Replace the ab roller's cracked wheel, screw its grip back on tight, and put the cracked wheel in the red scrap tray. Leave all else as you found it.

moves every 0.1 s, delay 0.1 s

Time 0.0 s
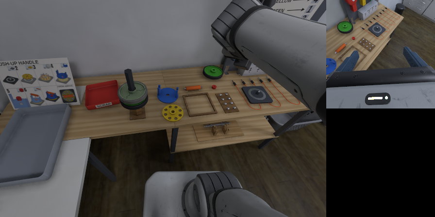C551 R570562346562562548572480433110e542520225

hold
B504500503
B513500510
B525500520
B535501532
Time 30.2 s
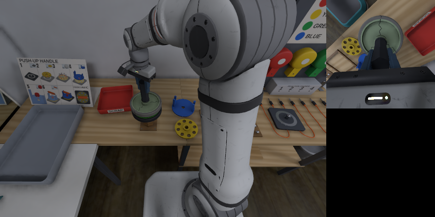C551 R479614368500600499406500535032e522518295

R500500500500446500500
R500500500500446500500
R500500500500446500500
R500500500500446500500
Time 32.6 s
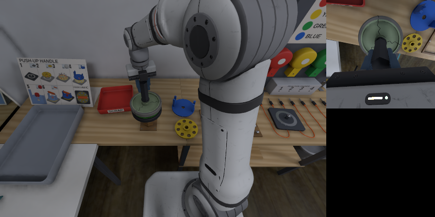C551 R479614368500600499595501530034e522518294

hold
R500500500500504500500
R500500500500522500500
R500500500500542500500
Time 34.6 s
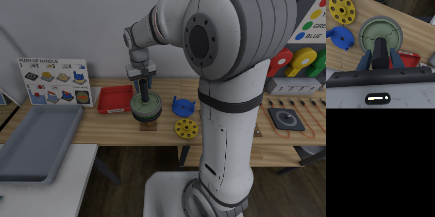C552 R479614368500600499405499470045e522518294

R500500500500554500500
R500500500500554500500
R500499499500554500500
R500499499500554500500
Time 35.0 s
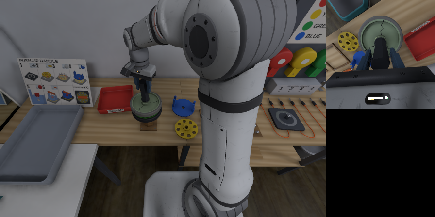C551 R479614368500600499412500548045e522518294

R500500500500554500500
R500500500500554500500
R500500500500554500500
R500500500500550500500
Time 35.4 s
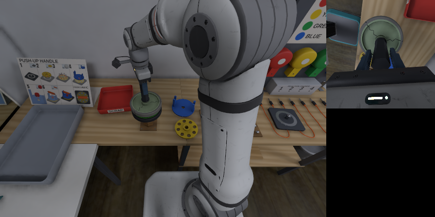C552 R479614368500600499474501596045e522518294

R500500500500531500500
R500500500500511500500
hold
hold
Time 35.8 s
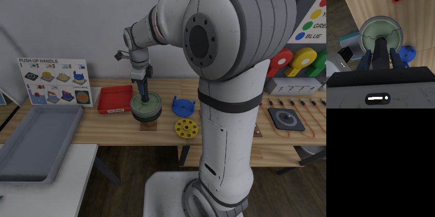C551 R479614368500600499521501598045e522518295

R500500500500500500460
R500499500500500500460
R500499500500500500460
R500500500500500500462
hold
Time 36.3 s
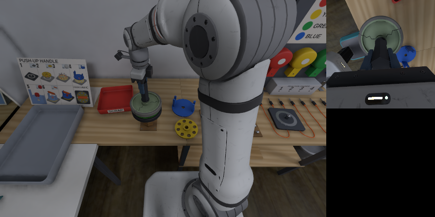C551 R479614368500600499522501598032e522518294

hold
R500500500500496500500
R500500500500478500500
R500500500500459500500
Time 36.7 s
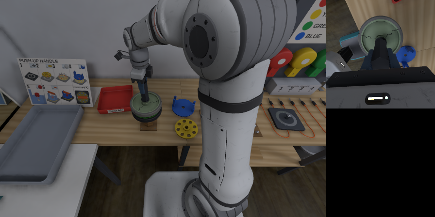C551 R479614368500600499519501598032e522518294

R500499500500449500500
R500499500500447500500
R500499500500448500500
R500498500500448500500
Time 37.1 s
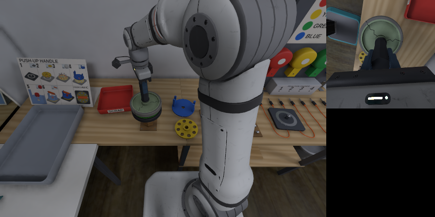C551 R479614368500600499453501588032e522518294

R500498500500447500500
R500498500500447501500
R500498500500447501500
R500498500500448500500
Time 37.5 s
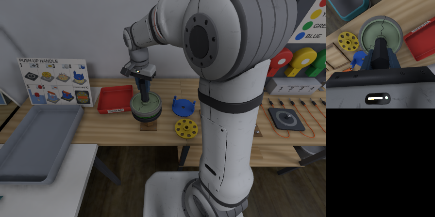C552 R479614368500600499402500519032e522518294

R500498500500448500500
R500498500500447500500
R500498500500447500500
R500498500500447500500
